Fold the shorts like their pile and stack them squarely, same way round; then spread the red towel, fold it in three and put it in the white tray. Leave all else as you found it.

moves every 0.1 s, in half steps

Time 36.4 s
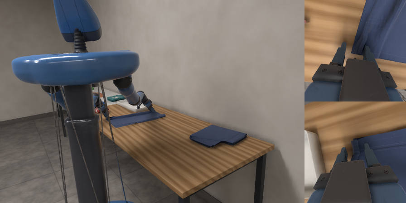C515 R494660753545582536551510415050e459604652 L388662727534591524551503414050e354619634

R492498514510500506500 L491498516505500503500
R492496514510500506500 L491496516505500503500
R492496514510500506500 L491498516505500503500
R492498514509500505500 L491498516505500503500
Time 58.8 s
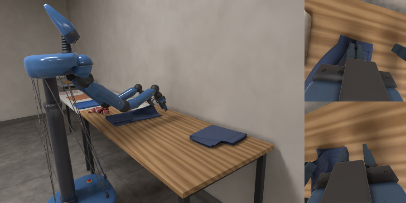C515 R522644710535588534551512415042e440614643 L496642741554580526552492415006e391621709

R517492462 L512496470503500502500
R512494475 L509498480
R505498487 L505502496499502502500
L503508511
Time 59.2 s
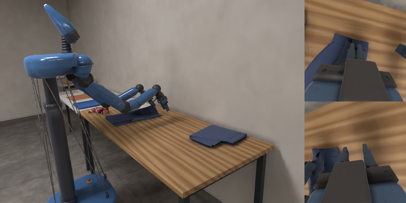C515 R525643703535588534551512415042e441615640 L498642735552581527552495415006e393620706

R498498503 L504514521496500502500
R497498505 L506520526495500504500
R498500503 L506522529
R498500503 L505524528496500502500
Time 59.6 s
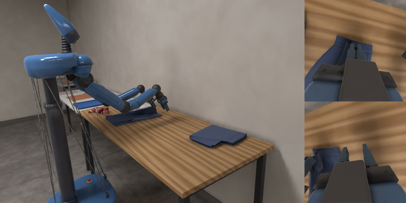C515 R525643703535588533551512415042e441615641 L500647741551583524552494415006e394618710

L504526525495500504500
R496498502 L505526524495500504500
R496500502 L502528524495500504500
R498500503 L501530522495502504500
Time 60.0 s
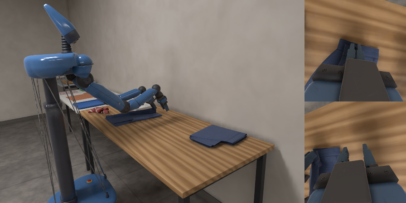C515 R524643704535588533551512415042e441615641 L501653746548585521552492415006e396615713

R498500503 L501530522495502504500
R498498503 L502528520497500505500
L499524513497500505500
L499516509
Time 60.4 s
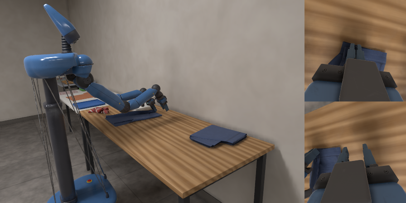C515 R524643705535588533551512415042e441615641 L501659750545588518551492415006e398612716

hold
hold
hold
hold
R499500502
